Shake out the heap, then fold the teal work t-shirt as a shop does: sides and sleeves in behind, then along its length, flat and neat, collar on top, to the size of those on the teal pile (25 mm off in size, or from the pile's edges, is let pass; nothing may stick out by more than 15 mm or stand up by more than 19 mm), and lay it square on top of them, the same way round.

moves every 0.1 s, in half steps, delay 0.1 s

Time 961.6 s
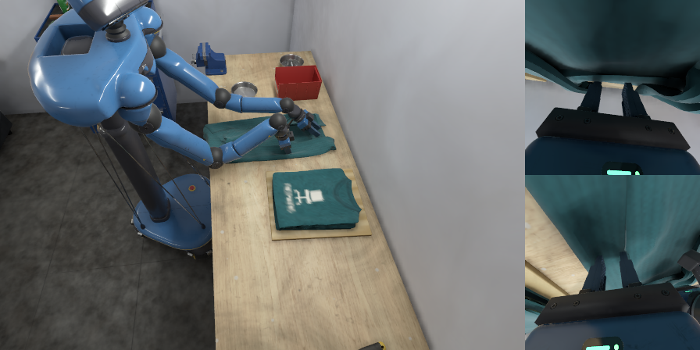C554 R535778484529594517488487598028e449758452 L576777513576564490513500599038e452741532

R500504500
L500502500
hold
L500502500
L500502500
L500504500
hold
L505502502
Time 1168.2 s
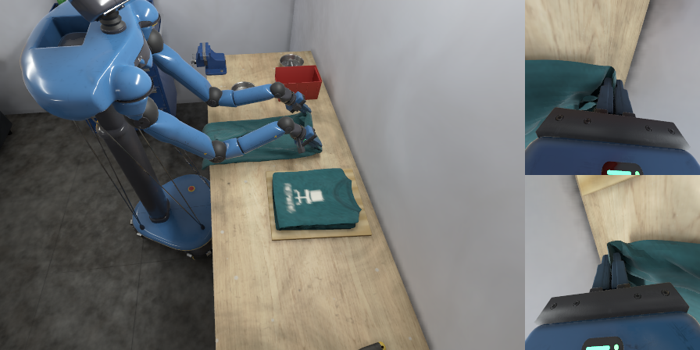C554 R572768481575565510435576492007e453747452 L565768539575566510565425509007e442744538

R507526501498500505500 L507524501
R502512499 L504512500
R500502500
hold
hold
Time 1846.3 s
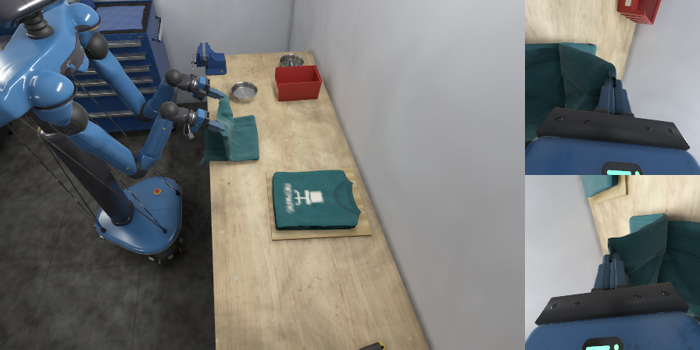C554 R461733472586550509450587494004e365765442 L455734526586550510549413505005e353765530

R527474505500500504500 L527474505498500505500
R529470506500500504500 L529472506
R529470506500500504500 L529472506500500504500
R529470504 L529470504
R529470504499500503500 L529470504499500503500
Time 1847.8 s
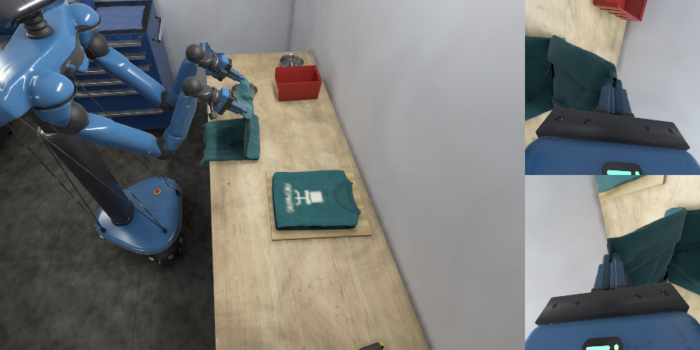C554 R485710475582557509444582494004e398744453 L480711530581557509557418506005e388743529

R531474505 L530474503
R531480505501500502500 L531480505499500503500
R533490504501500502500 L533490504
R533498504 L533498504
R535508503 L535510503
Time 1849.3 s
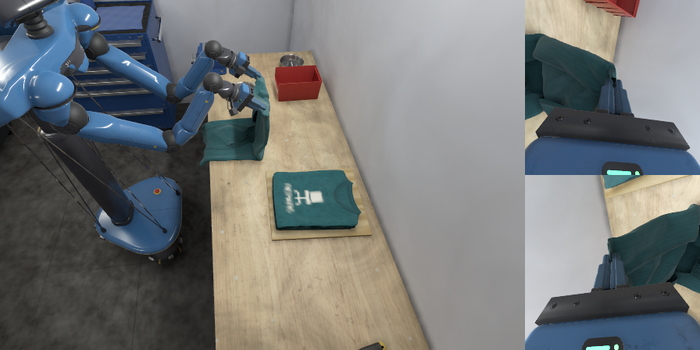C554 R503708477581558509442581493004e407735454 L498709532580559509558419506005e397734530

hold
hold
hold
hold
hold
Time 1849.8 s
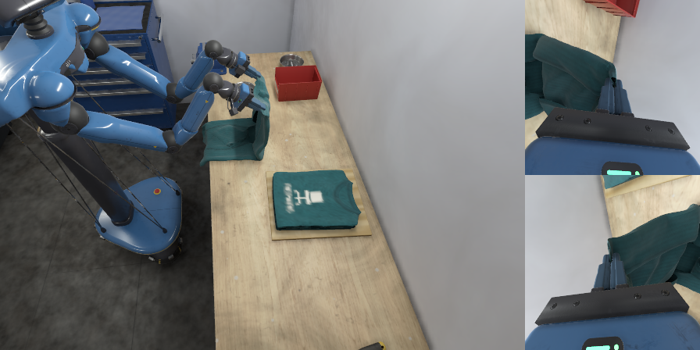C554 R503708477581558509442581493004e407735454 L498709532580559509558419506005e397734530

hold
R501490502499500503500 L500488500501500502500
R503478501 L502476499
R507468501499500503500 L506468499499500503500
R512464501499500503500 L512464501499500503500
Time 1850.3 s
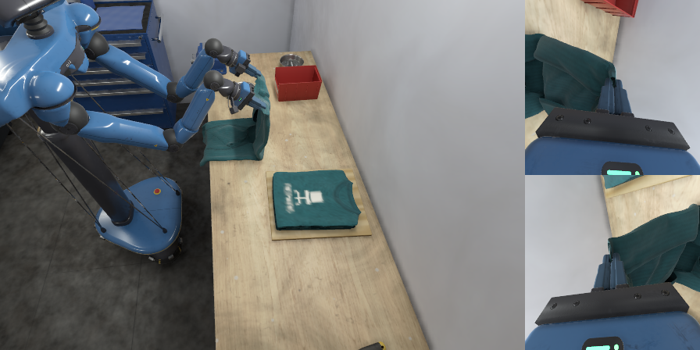C554 R503706477580559509441581493004e408733454 L498707532580559509559419506005e398732530

R514466502500500504500 L512466503500500504500
R514474502 L514474502
R516484501499500503500 L517484503499500503500
R519492502499500503500 L519492502499500503500
R524498504 L523500502499500503500
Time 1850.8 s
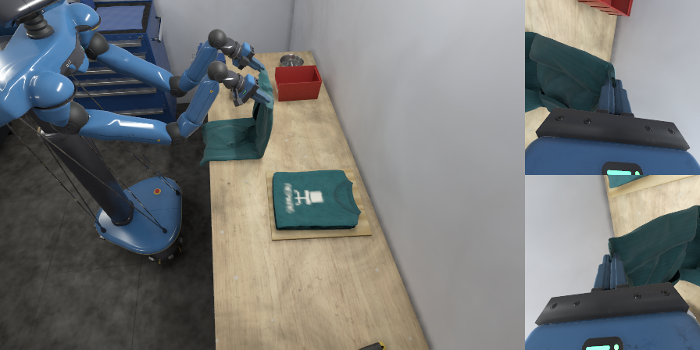C554 R507699478578562509439579493004e413724456 L502699532578562509561421507005e404723530

R530504503501500502500 L529504504499500503500
R532510502500500504500 L531508505499500503500
R533512504 L533510504499500503500
R530512503499500503500 L530514503
R526514503 L526514503501500502500
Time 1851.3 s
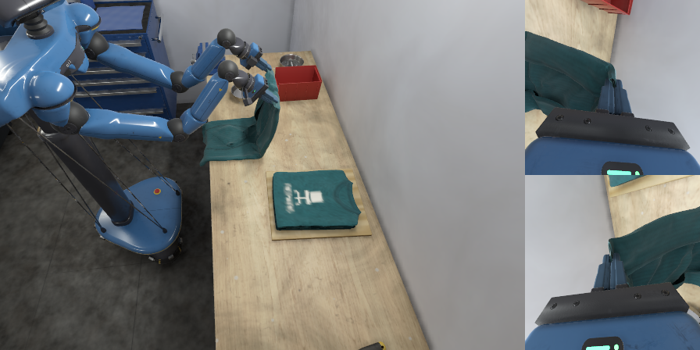C554 R516700479577564508437577493004e417719455 L510701533576564509564423507005e407718531

R523514502 L521516503
R519520502 L520520504
R517524503 L519524502
R517528503 L516526501
R512524501 L512524501
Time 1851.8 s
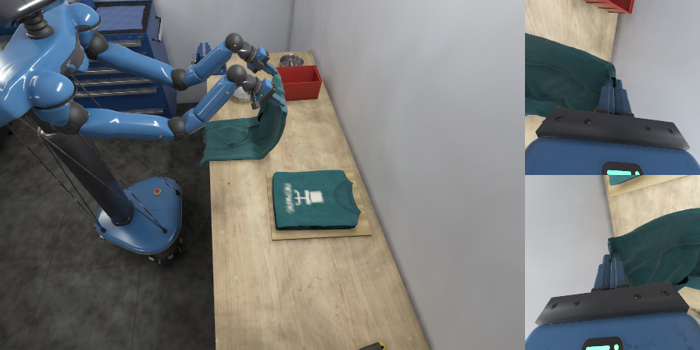C554 R522706480576564508436577492004e418717455 L517707534576565509564424507005e408715532

R506518499 L507518501
R503508501 L502508499
hold
hold
hold
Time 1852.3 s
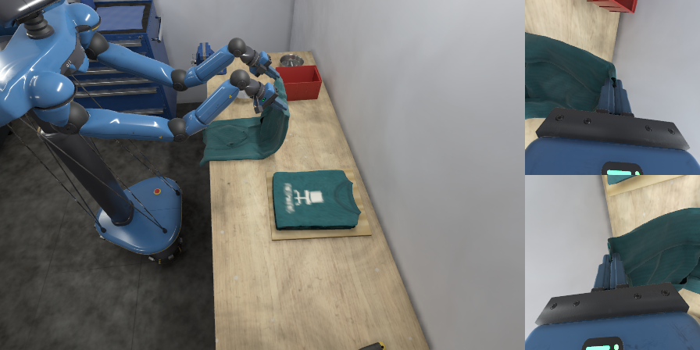C554 R524710480576564508436577492004e417718454 L519711534576564509564423507005e407716532

hold
hold
hold
R499498498
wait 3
B502500500
B506500500
R500500500501500502500 B512500500
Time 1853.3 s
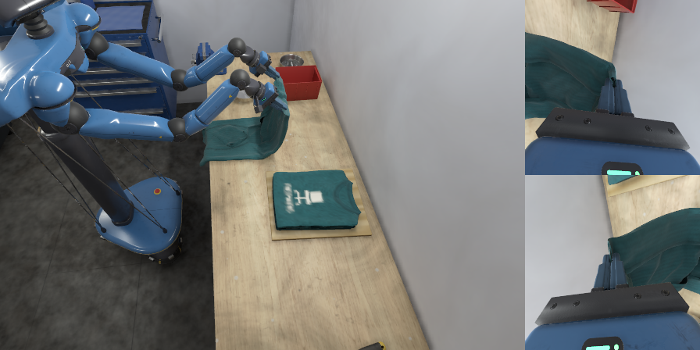C554 R525710480576564508436577492004e418718454 L519710534576564509564423507005e407716532

B518499499
B522499499
B523499500
B523500500
B521500500
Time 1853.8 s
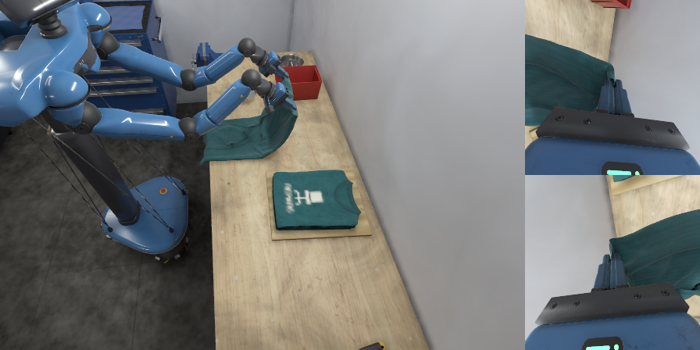C554 R536710481576565508435576493004e427718455 L531711535576565509564424507005e417716533

B516500500
B511499500
hold
hold
hold
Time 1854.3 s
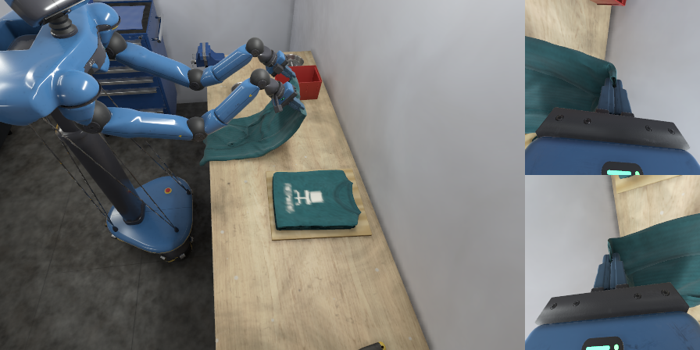C554 R543710481576565508435576493004e435718456 L537711536576565509564424507005e425716533

hold
hold
hold
hold
hold
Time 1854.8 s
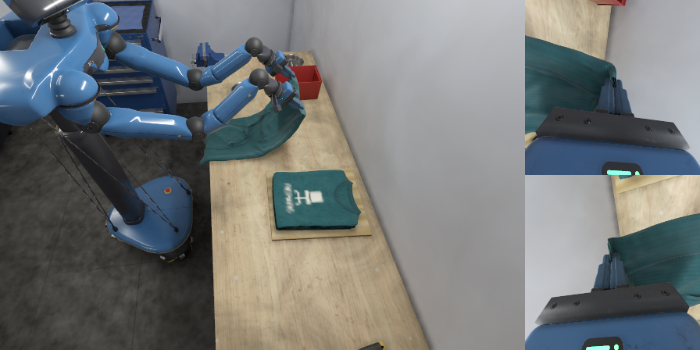C554 R542710481576565508436576493004e435718456 L537711536576564509564424507005e425716533

hold
hold
hold
hold
R505504502 L505504502
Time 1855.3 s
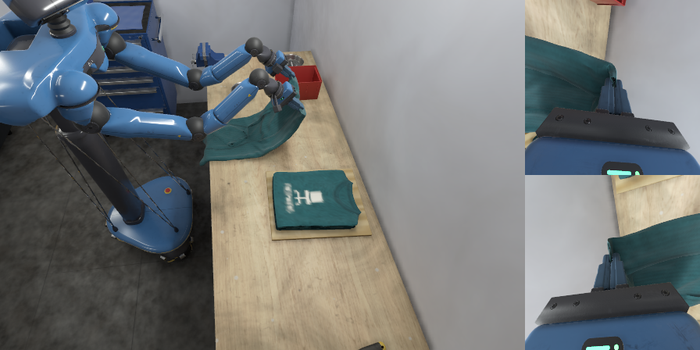C554 R542710481576565508436576493004e435718456 L536711535576564509564424507005e425716533

R510508502 L510508502
R514512502501500497500 L517510503501500497500
R520516504500500496500 L520512504500500496500
R522518505500500496500 L522516505500500496500
R522516505 L522518505
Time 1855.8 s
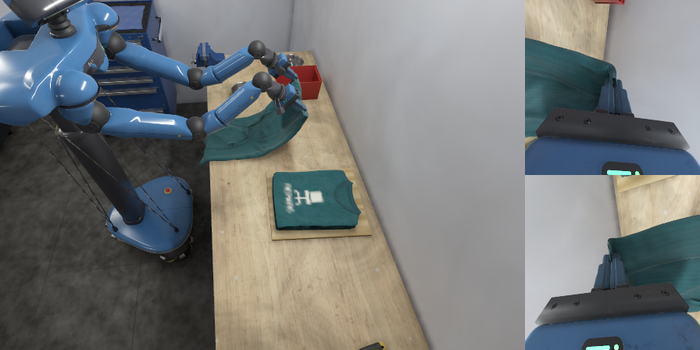C554 R546713482577563508437577493004e435717456 L541714536577563509563422507005e425715534

R521518503501500497500 L522518505500500496500
R521518501500500496500 L521518503
R521518501500500496500 L521518501501500497500
R521518501501500497500 L519516502501500497500
R519518502501500497500 L519518502500500496500
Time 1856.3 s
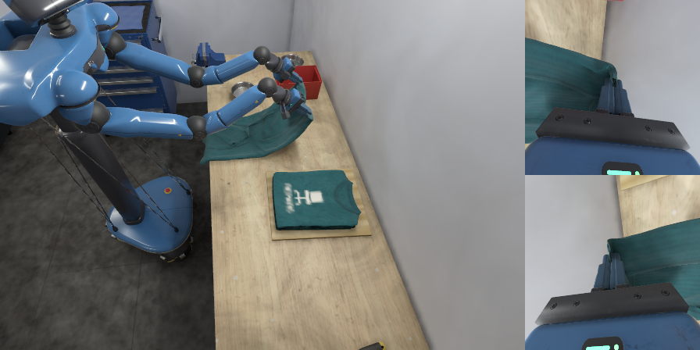C554 R552719483579561509440579493004e436716456 L547719537579561509560421506005e426713534

R519518502500500496500 L520518504
R514514502 L515516504
R510510502501500497500 L510510502499500498500
R504504500
L500500500
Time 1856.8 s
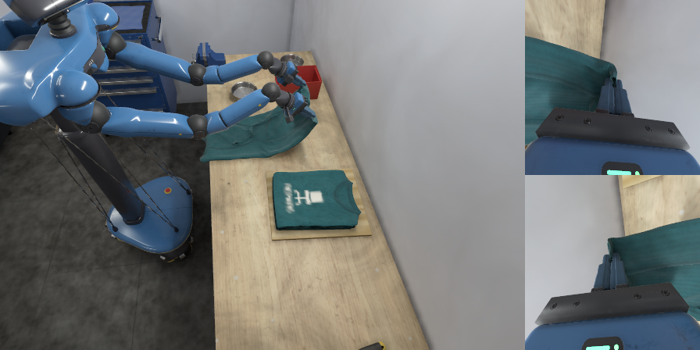C554 R557723484581559509442581493004e437714456 L551724538580559509558419507005e427711535

hold
hold
hold
R500500500
hold
hold
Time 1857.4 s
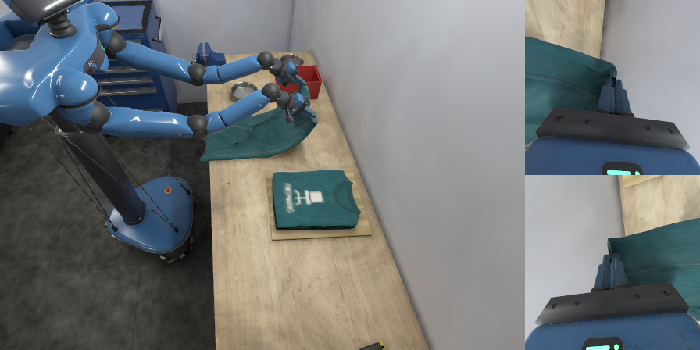C554 R557723483581559509442581493004e437714455 L551724538580559509558419507005e427711535

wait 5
R509500500 L509500500502500499500
R517502503 L518500500
R516500501 L516498501
R509498500 L510498502
R497490499 L496492502
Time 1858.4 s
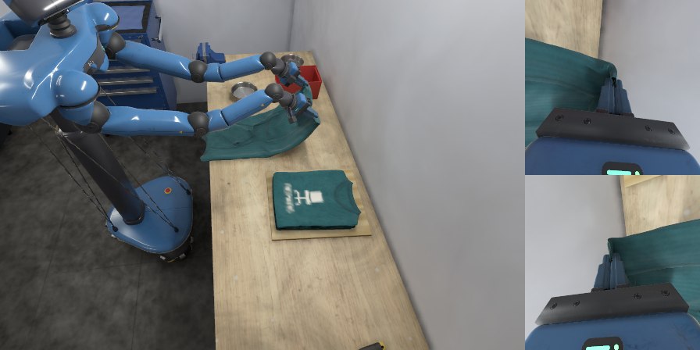C554 R560723484581559509442581493004e438710456 L555724538581558509558419506005e429707535

R484486499 L484486499
R472482498499500503500 L474482497499500503500
R468476498 L469476495
R467474496499500503500 L464476495500500504500
R464476495 L462476496
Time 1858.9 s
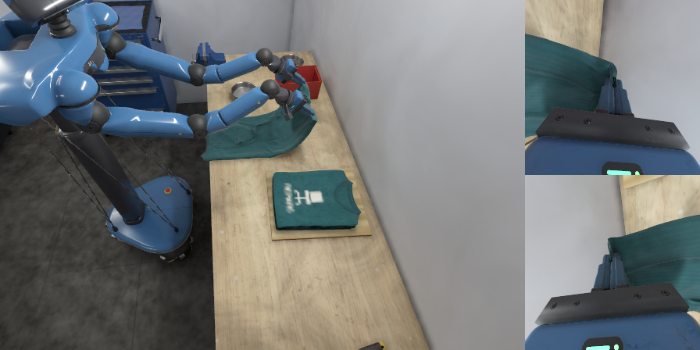C554 R554719483580559509441580493004e437714456 L549719537580559509559420507005e427711534

R462478496500500504500 L462476496
R462478496 L463478493499500503500
R465480497 L466482494
R467486496501500502500 L467486496
R467488496 L467486496501500502500
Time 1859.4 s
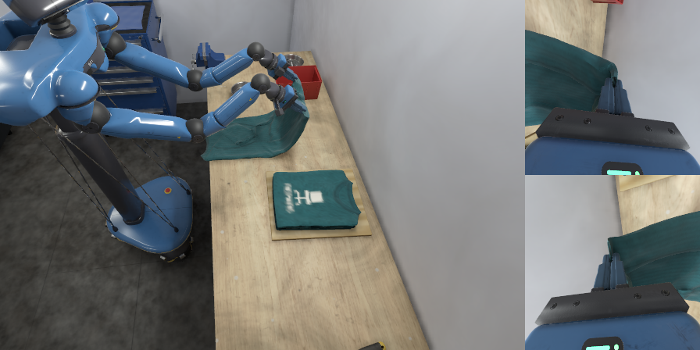C554 R544713482579561509439579493004e434720456 L539714536579561509560421507005e424718534

R468488498 L469488495
R468488498 L469488495
R467488496 L467488496
R467490496 L465492497
R467492496 L465492497
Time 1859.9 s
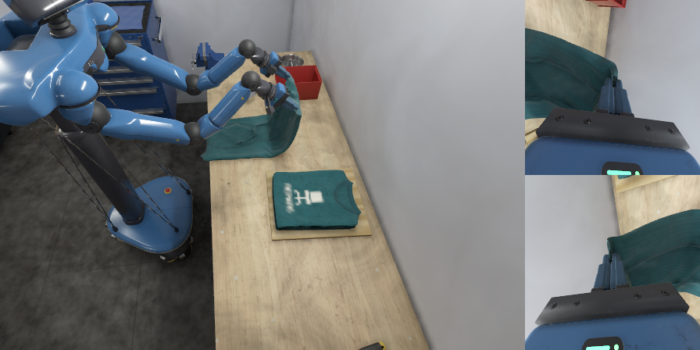C554 R535710481578561509439579493004e431725456 L530711535579561509561421507005e421723533

R466494494 L465494497
R466496494 L467496496
R467498496 L467498496
R467498496 L467498496
R467500496 L467498496500500500500
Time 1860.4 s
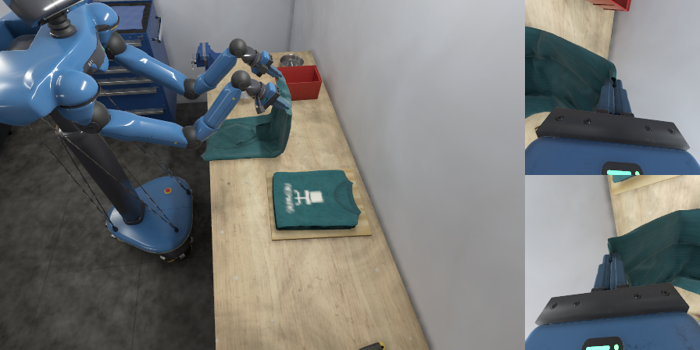C554 R526709480578561509439579493004e428730456 L521709534579561509561421507005e418729532

R465498497499500498500 L467500496
R465498497 L465498497500500500500
R467498496 L467498496
R474500497500500500500 L473500495500500500500
R481500498 L480500496
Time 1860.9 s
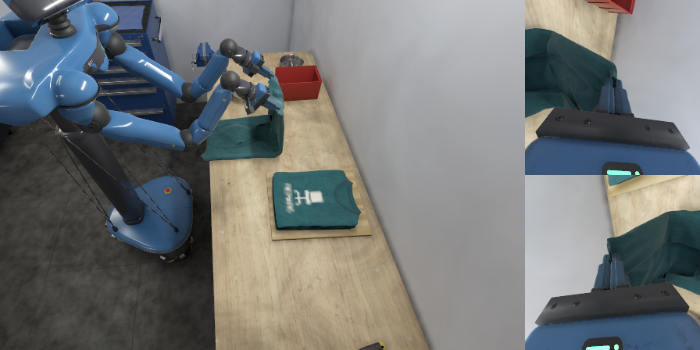C554 R517709479579561509440580493004e424735456 L512709533579561509560420507005e414734532

R490500498 L490500498500500500500
hold
R500500500 L500500500
hold
hold
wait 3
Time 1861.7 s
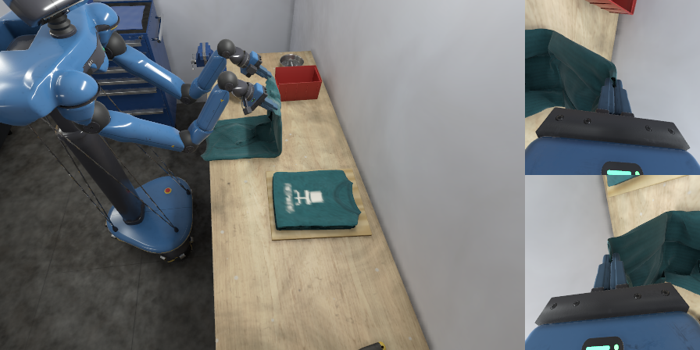C554 R515709479579560509440580493004e423736456 L510709533579560509560420507005e413736531

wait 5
R491498500 L491500500
R482500500 L482500500
R473502500501500497500 L473502500501500497500
R468504498 L468504498
R465506497499500498500 L466506499499500498500
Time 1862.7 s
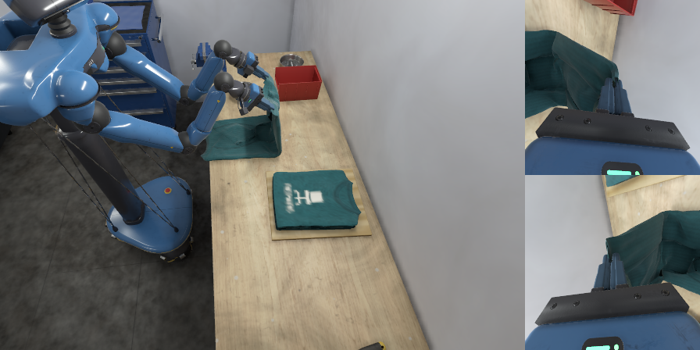C554 R511709478580559509441580494004e421738456 L506710533580559509559420506005e411738531

R468508498499500498500 L469508500499500498500
R471512501501500497500 L471512501501500497500
R473514500501500497500 L473516500501500497500
R474520497501500497500 L475520499501500497500
R475524499501500497500 L475522499501500497500
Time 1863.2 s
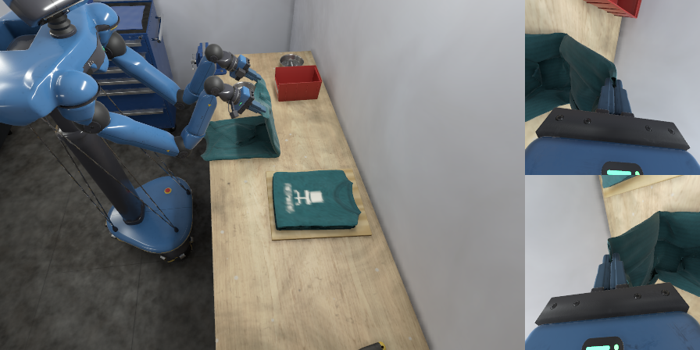C554 R503713478581558509443582494004e415745455 L497714532581557509557418506005e405745531

R475526499500500496500 L474526497501500497500
R475526499 L476526496501500497500
R477526498501500497500 L477526498500500496500
R477526498501500497500 L477526498
R476524496 L477526498499500498500
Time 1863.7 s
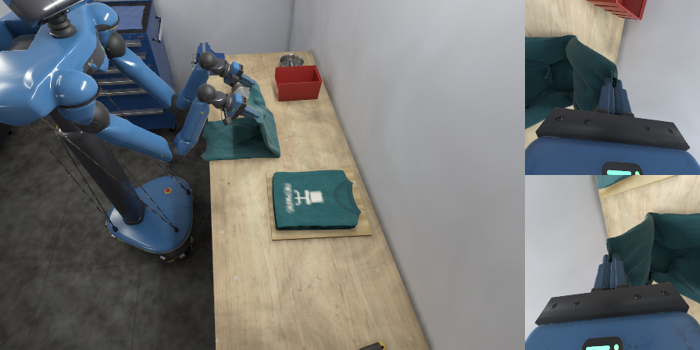C554 R496720477583555510445584494004e406752453 L491721532583555509554416506005e395752531

R476524496500500496500 L476524496501500497500
R477524498 L476522496501500497500
R475522499 L476522496501500497500
R474522497501500497500 L475524499501500497500
R476524496500500496500 L475524499500498496500
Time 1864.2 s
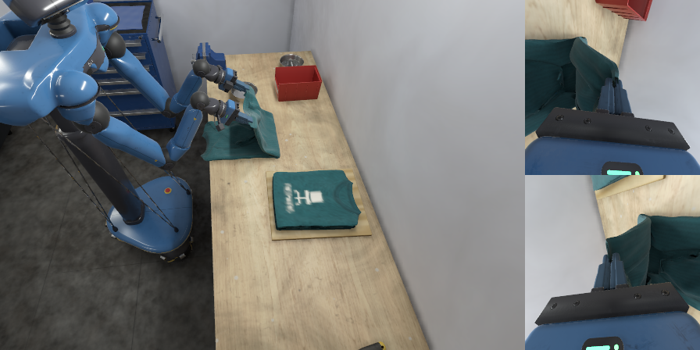C554 R489727477585552510448585494004e394759449 L484728531585552510552415505005e384759532

R477524498 L477524498
R477524498501500497500 L477522498499500498500
R481518498501500497500 L481518498
R488512497 L488514497501500497500
R493506499 L495508498
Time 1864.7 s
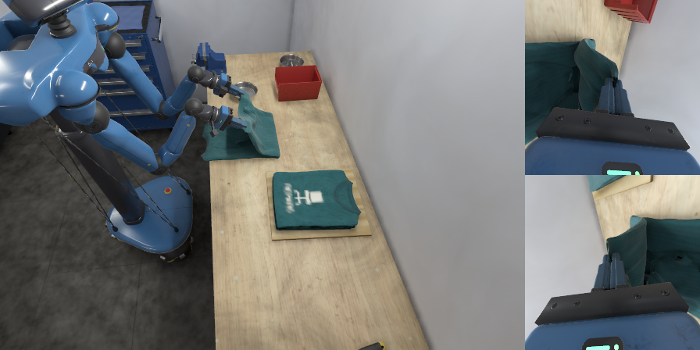C554 R483733476586550510450587494004e387763446 L478733530586550510550414506005e376763532

hold
hold
R500500500
R500500500
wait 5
R500494500 L500494500
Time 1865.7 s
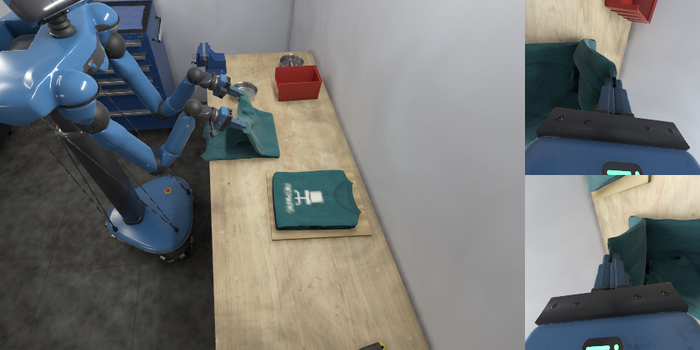C554 R483733476586550510450586494004e386764445 L478734530586550510549413506005e374764532

R503488501 L500488500
R505482502 L503482501499500503500
R505478502 L505478502
R507476501499500503500 L508476503
R507476501 L509476500501502502500
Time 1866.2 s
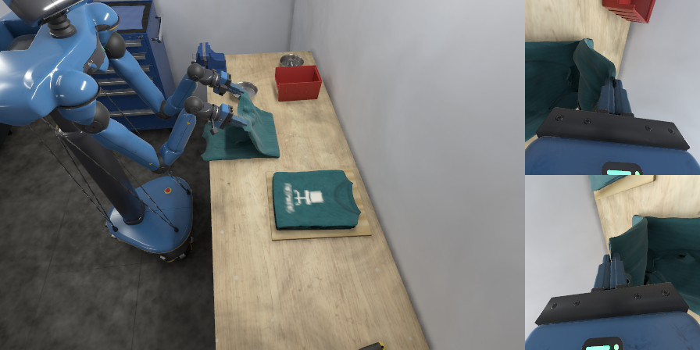C554 R484729476586551510450586494004e389762447 L479730531586551510550414506005e378762532

R508476503 L509476500499502503500
R510478502 L507476501499500503500
R509478500499500503500 L508478503
R509478500 L510478502499500503500
R510478502 L510476502
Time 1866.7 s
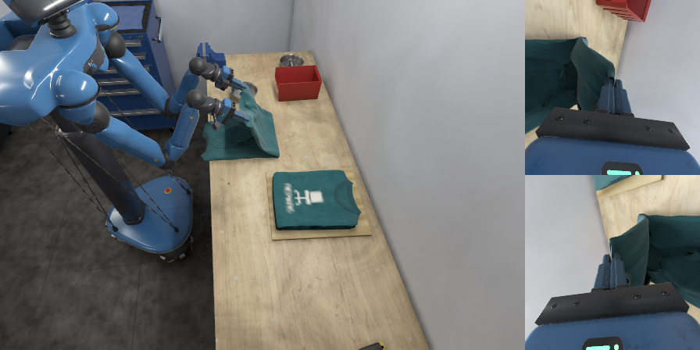C554 R487723477585552510448585494004e396759450 L482724531585553509552415506005e385759531

R512478501501500502500 L510478502501500502500
R512478501499500503500 L512478501501500502500
R512478501499500503500 L512478501499500503500
R513480500499500503500 L512480501499500503500
R513480500499500503500 L513480500499500503500
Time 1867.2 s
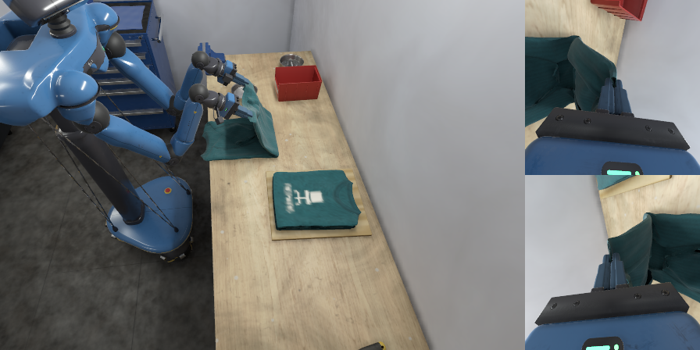C554 R490717477584554510446584493004e403754453 L485718531583554509554416506005e393754531

R510484502501500502500 L512484501
R507488501501500502500 L507488501501500502500
R503492501 L503494501
hold
hold
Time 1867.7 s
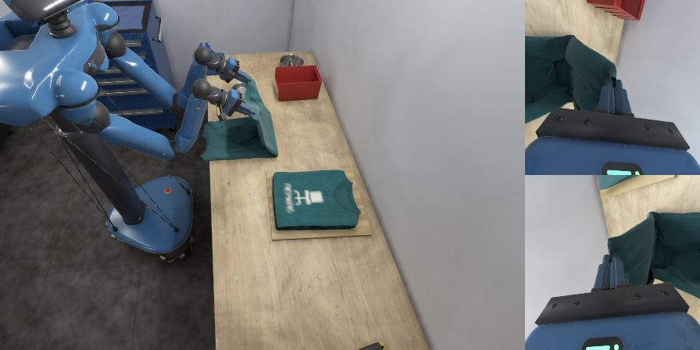C554 R492714477583556509445583494004e407750454 L487715532582556509555417506005e398750531

hold
hold
R500500500
hold
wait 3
R497496499 L497496499
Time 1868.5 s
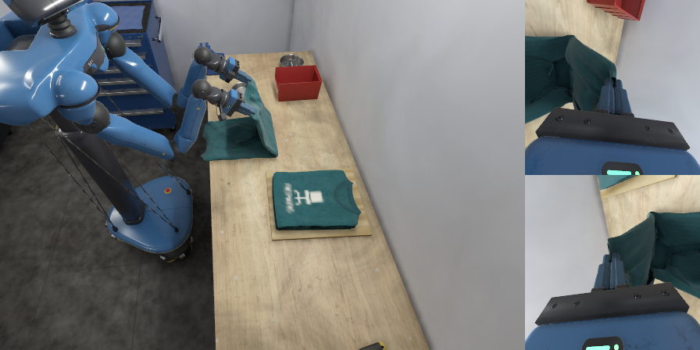C554 R492714477583555509445583494004e407751454 L487715532582556509555417506005e398750531

R496490500 L495492498
R493484499 L493486499
R491482500 L493482499499500498500
R489482501501500497500 L491480500
R491482500 L490480498
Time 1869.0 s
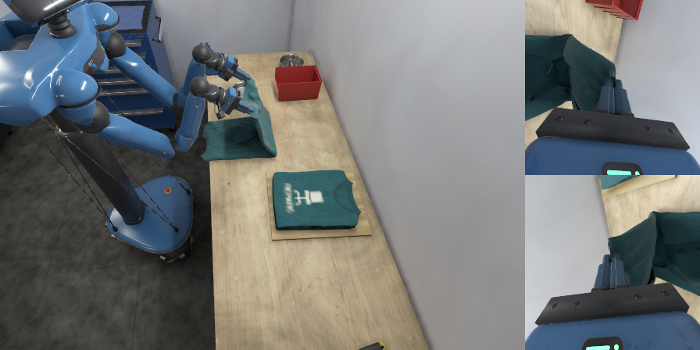C554 R491711477583555510445583494004e408749455 L486712531583555509555417506005e399750531

R490482498 L490480498501500497500
R490480498 L490482498
R490482498499500498500 L491482500
R491482500 L491482500
R493484499501502497500 L493486499499500498500
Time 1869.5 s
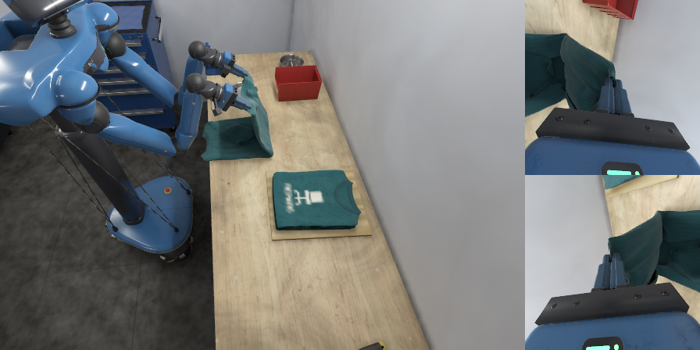C554 R488706477584554510447584493004e410748457 L483707531584554509554416506005e401748530

R495488498 L496488500
hold
hold
hold
hold
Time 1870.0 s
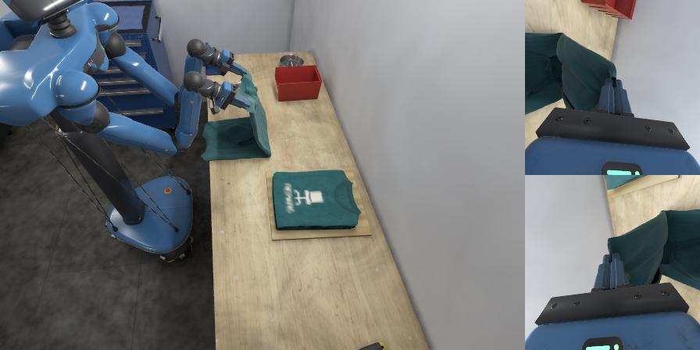C554 R487704477584553509447585494004e411747458 L482705531584553509553415506005e402747530

L497500499
hold
hold
L500498500
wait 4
R498504501 L500506500
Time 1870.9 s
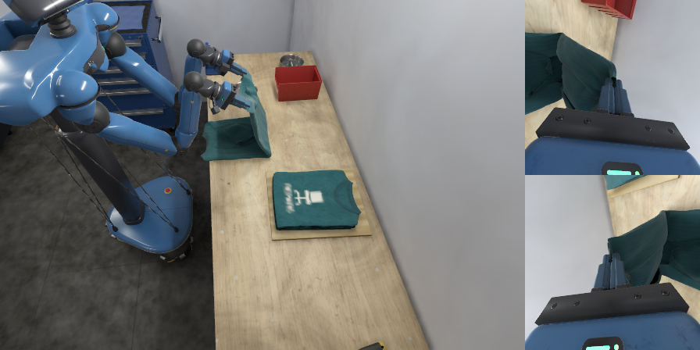C554 R487704477584553509447585494004e410747458 L482705531584553509553416506005e402747530

R498512501 L500512500502500499500
R500520500 L498520501
R500524500500498500500 L497526499
R497528499 L497528499
R497526499 L497526499
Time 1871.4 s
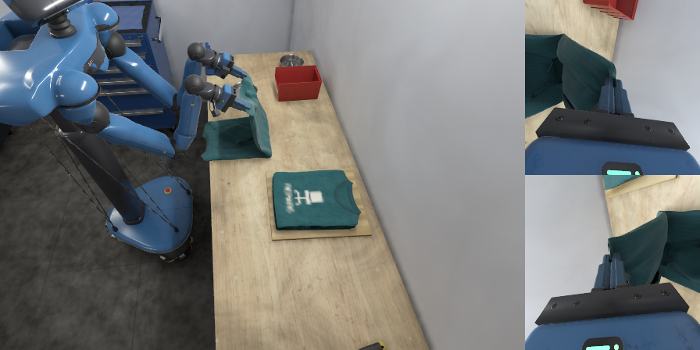C554 R487709477584553510447585494004e408750456 L482709531584553509553415506005e398750530

R497528499 L498526501
R498526501 L498528501500498500500
R498526501 L498526501
R497526499 L497526499
R497526499 L497526499
